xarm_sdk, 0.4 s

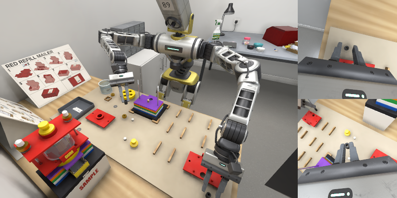R 564 -31 998, 50 51 -70, 71 -70 0, 13. L 685 406 872, 57 0 -82, 1 -100 0, 32. Base. Camera 930 336 1398, -66 -43 -62, -52 85 -3
right.set_servo_cartesian([564.2, -30.7, 998.2, 179.7, -45.2, 45.8])
right.set_gripper_position(101)
left.set_servo_cartesian([685.5, 405.7, 872.4, 179.9, -34.9, 0.4])
left.set_gripper_position(245)
base.move(0.0, 0.0, 0.0)

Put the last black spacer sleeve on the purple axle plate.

right.set_servo_cartesian([464.4, -61.3, 1058.7, 180.4, -45.0, 55.1])
right.set_gripper_position(61)
left.set_servo_cartesian([685.5, 405.7, 872.6, 179.9, -34.9, 0.4])
base.move(0.0, 0.1, 0.0)
